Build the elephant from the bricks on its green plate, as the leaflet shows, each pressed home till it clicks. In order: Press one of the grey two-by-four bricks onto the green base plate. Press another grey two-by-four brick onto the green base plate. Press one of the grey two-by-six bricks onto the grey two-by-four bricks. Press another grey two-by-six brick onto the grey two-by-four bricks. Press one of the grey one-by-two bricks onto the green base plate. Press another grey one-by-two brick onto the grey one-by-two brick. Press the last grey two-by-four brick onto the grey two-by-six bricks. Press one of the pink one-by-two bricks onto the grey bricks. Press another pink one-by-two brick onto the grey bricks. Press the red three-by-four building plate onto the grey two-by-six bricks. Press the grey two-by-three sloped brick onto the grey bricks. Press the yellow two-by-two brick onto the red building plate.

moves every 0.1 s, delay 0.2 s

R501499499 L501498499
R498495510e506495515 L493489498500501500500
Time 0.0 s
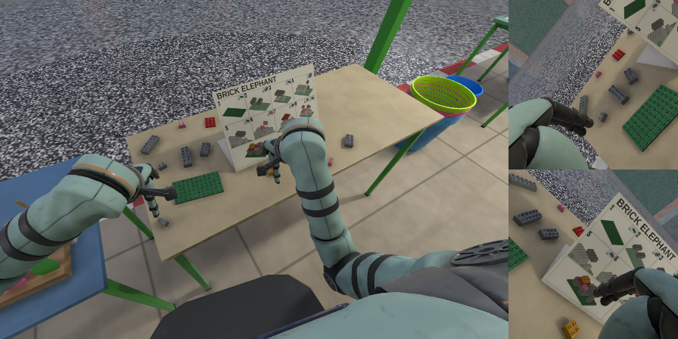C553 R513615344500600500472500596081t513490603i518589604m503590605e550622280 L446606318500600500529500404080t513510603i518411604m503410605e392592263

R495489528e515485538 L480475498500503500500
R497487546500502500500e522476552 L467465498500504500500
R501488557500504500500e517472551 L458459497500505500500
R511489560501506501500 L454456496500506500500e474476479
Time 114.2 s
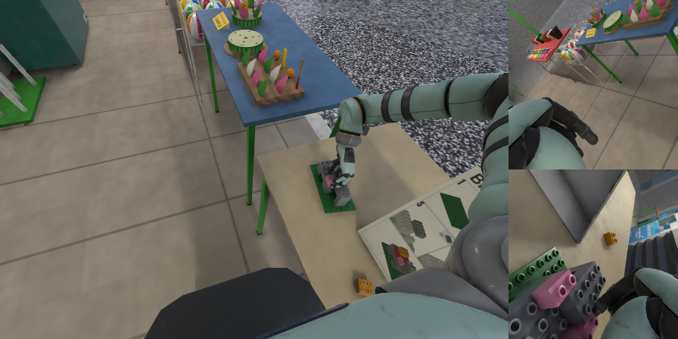C556 R562637337469595496512500401020t511517604i512561605m505537553e600547316 L384549277500600500499500400028t513489604i513433605m505463562e375540190

R518474506496513498500m500499506
R530480511493523496500t501499500i500501500m500500505
R523489508494518498500m500500504
hold
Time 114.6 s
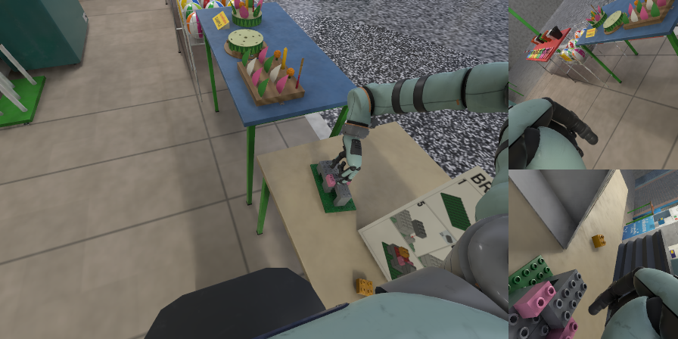C556 R565628338470595496503497400027t512512604i512567605m505536558e603541314 L384549277500600500499500400028t513489604i513433605m505463562e376540190

R501499500
hold
hold
hold
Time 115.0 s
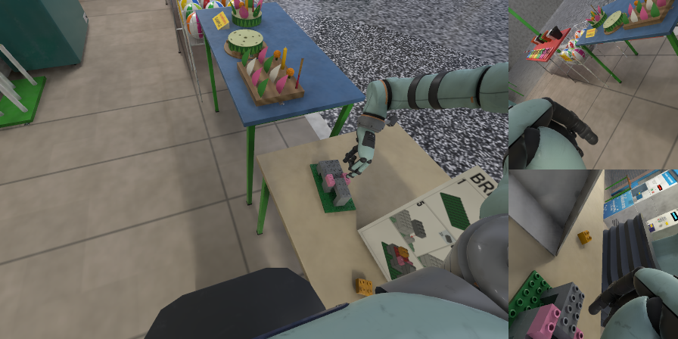C556 R571625341470595496487492401028t513511604i512567605m505536562e605541312 L384549277500600500499500400028t513489604i513433605m505463562e375540190

Rt500499500i500502500
Rt500495501i500507501
Rt500487501i500514501
Rt500482499i500518499
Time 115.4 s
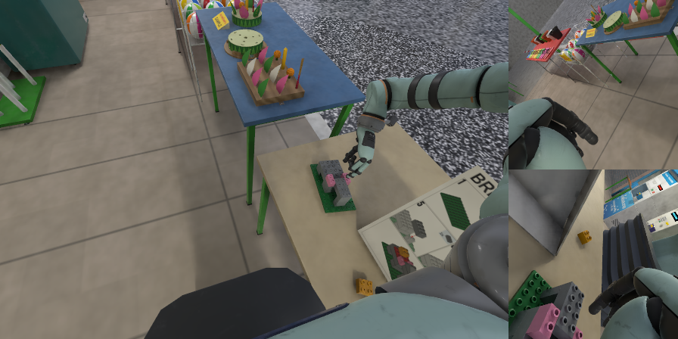C556 R571625341471595496487492401028t512511604i512568605m505536562e605541313 L384549277500600500499500400028t513489604i513433605m505463562e375540190

Rt501483498i501515497
Ri501508498
hold
Rt500498500
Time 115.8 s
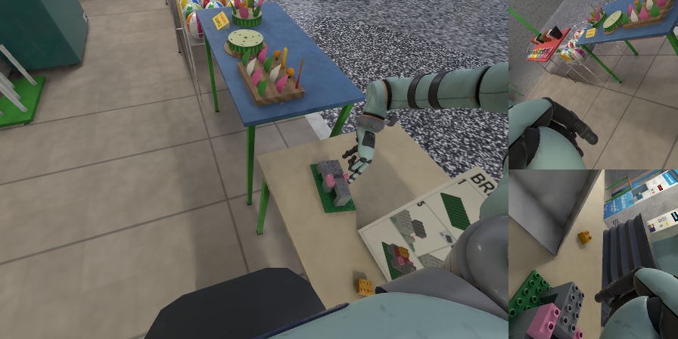C556 R571625341471595496487492401056t513493604i513586605m505536562e605541312 L384549277500600500499500400028t513489604i513433605m505463562e375540190

hold
hold
R519494506497514497500t500509501i500495502
R538490512493528495500t500513497i500490498
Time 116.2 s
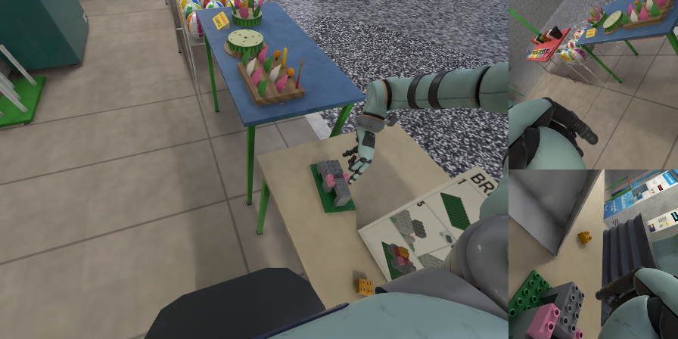C556 R571625341471595496487492401061t513489603i513589604m505536562e605541312 L384549277500600500499500400028t513489604i513433605m505463562e375540190

R545491513492533496500t500513494i500489495
R546495512493533495500t500511492i500489489
R546499511493533494500i500490488
R547502509493533494500i500489492
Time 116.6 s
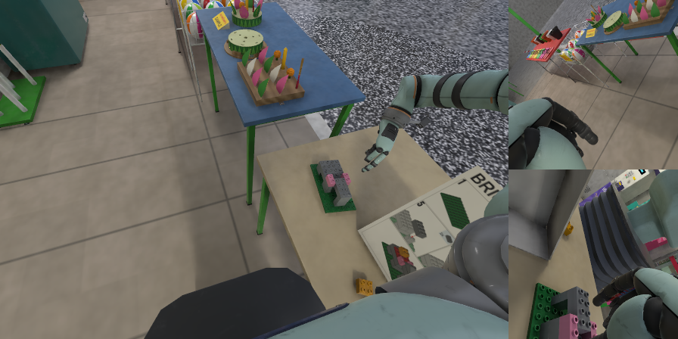C556 R587623346475597497449485415038t511506603i513577602m505536562e608542309 L384549277500600500499500400028t513489604i513433605m505463562e375540190

R548504504494533494500t506491492i500490496m500498501
R549506500496533494500i501490499
R550508495496534494500i502489500
R550510490496534494500t500494496i500495499
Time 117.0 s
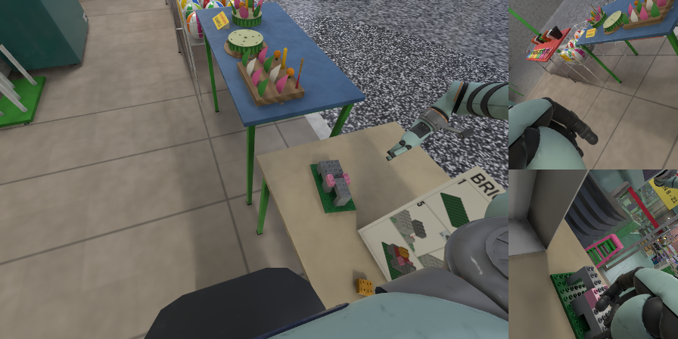C556 R608624349482598498413483453026t511512606i513564592m505537562e611548306 L384549277500600500499500400028t513489604i513433605m505463562e375540190

R549511484497533494500t500499502i501492498m500500498
R548512478498533493500t500500498i500497500m501500500
R547512473499534494500t501509492m500500501
R545511470499534495500m500500501e515493475
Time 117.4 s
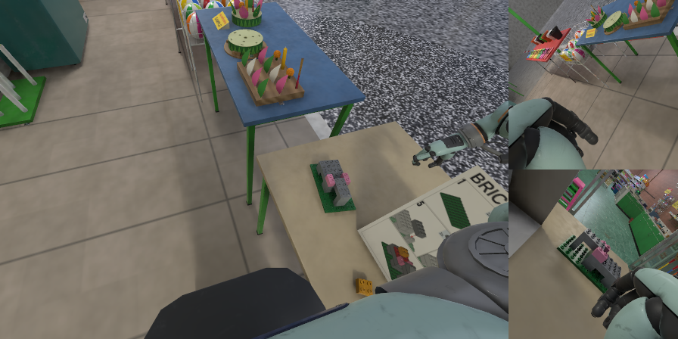C556 R633630342491600499401491510026t513507598i515554591m505537561e619553297 L384549277500600500499500400028t513489604i513433605m505463562e375540190

R543510468499533495500t501508495e513492478
R540510467500532495500t501507498
R532510471500527496500t501510500
R523508477500520497500t500503499i501497498m500500499
